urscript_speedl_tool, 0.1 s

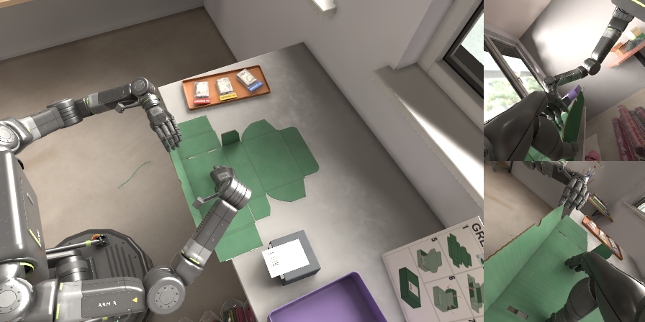R -59 1042 485, 0 100 4, -36 -3 93, 96, tips 15 -13 122, 21 106 124, 4 107 125, -13 107 122, -28 104 102. L -238 995 626, 35 71 -61, -35 71 62, 60, tips 15 -10 124, 21 -84 125, 4 -85 125, -12 -86 122, -28 -87 109. Base. Camera 1817, 1 87 50, 100 -1 0

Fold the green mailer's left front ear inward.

speedl(in_tool([0.000, 0.000, 0.000, 0.00, 0.00, 0.00]), a=5) # right
rq_move(19) # right
set_thumb([0.000, 0.000, 0.000]) # right
set_index([0.000, 0.000, 0.000]) # right
set_middle([0.000, 0.000, 0.000]) # right
set_ring([0.000, 0.000, 0.000]) # right
set_little([0.000, 0.000, 0.000]) # right
speedl(in_tool([-0.101, -0.028, -0.008, 0.00, 0.06, 0.05]), a=5) # left
rq_move(95) # left
set_thumb([0.000, 0.000, 0.000]) # left
set_index([0.000, 0.000, 0.000]) # left
set_middle([0.000, 0.000, 0.000]) # left
set_ring([0.000, 0.000, 0.000]) # left
set_little([0.000, 0.000, 0.000]) # left
set_base([0.000, 0.000, 0.00])
